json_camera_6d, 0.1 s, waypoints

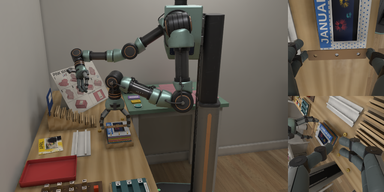R -331 -41 1508, 29 85 -45, -55 53 65, 11, tips 0 -14 146, 12 13 147, -12 14 147. L -139 139 1303, -3 91 42, 99 -2 10, 109, tips 0 64 146, 12 -66 147, -12 -59 147. Base. Camera 668, -1 -94 -33
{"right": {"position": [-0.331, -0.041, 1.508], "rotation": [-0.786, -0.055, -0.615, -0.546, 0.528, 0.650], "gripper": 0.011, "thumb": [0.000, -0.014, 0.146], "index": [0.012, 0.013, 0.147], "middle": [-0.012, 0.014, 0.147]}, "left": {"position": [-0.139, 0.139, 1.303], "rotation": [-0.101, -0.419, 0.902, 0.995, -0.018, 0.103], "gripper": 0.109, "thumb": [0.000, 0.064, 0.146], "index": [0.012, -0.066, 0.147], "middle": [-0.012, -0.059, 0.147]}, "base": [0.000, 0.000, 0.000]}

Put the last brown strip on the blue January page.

{"right": {"position": [-0.332, -0.041, 1.509], "rotation": [-0.784, -0.059, -0.618, -0.550, 0.527, 0.648], "gripper": 0.009, "thumb": [0.000, -0.014, 0.146], "index": [0.012, 0.013, 0.147], "middle": [-0.012, 0.014, 0.147]}, "left": {"position": [-0.126, 0.151, 1.299], "rotation": [-0.108, -0.415, 0.903, 0.994, -0.023, 0.108], "gripper": 0.095, "thumb": [0.000, 0.058, 0.147], "index": [0.012, -0.066, 0.147], "middle": [-0.012, -0.051, 0.148]}, "base": [0.000, 0.000, 0.000]}
